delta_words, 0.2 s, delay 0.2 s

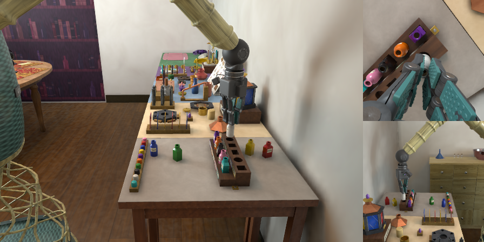R 178 361 875, 1 100 0, 85 -1 52, 10. Camera 494, 0 39 92, 100 0 0

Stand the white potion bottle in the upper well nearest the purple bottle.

R down 2 near 1 cw 4 tipleft 1 close 10
